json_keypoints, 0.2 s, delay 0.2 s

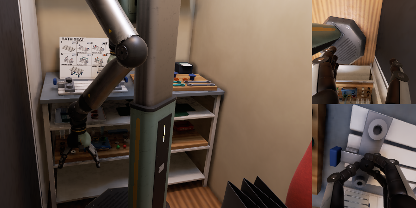R 390 -347 863, -1 0 -100, 33 94 0, 29, tips 0 -18 143, 23 10 143, 0 29 147, -23 12 144. L 74 251 671, 0 2 -100, 66 75 2, 126, tips 0 76 145, 23 -74 147, 0 -74 147, -23 -74 147. Base. Camera -645 889 1301, 47 -81 -35, -85 -52 6
{"right": {"points": [390.2, -346.3, 982.6, 381.3, -369.8, 862.7, 397.8, -323.3, 862.5], "thumb": [0.0, -17.8, 143.3], "index": [23.0, 10.1, 143.2], "middle": [0.0, 29.3, 147.0], "ring": [-23.0, 12.0, 143.9]}, "left": {"points": [74.7, 247.7, 791.2, 122.8, 305.2, 672.4, 25.9, 195.9, 670.1], "thumb": [0.0, 75.7, 144.9], "index": [23.0, -74.1, 146.5], "middle": [0.0, -74.1, 146.5], "ring": [-23.0, -74.1, 146.5]}, "base": [0.0, 0.0, 0.000]}

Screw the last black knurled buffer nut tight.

{"right": {"points": [390.0, -346.2, 982.7, 383.6, -364.4, 862.8, 395.1, -329.3, 862.6], "thumb": [0.0, -15.5, 142.8], "index": [23.0, 10.4, 143.3], "middle": [0.0, 26.9, 147.1], "ring": [-23.0, 11.8, 143.8]}, "left": {"points": [75.0, 247.8, 791.2, 123.1, 305.2, 672.2, 26.1, 195.9, 670.1]}, "base": [0.1, 0.0, 0.000]}
